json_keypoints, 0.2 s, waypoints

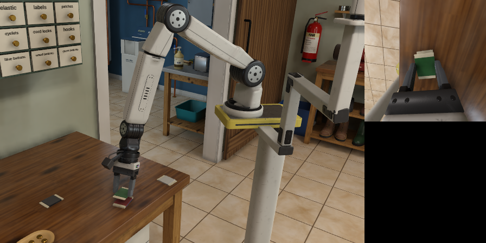R 521 142 823, 16 27 -95, 87 -49 0, 39. Camera 529 1030 1401, -19 -91 -37, -98 18 5
{"arm": {"points": [502.5, 109.4, 937.3, 495.8, 156.2, 823.1, 547.1, 127.1, 823.4]}}

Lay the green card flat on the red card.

{"arm": {"points": [507.3, 110.2, 917.8, 501.4, 154.0, 803.4, 545.7, 130.7, 803.2]}}
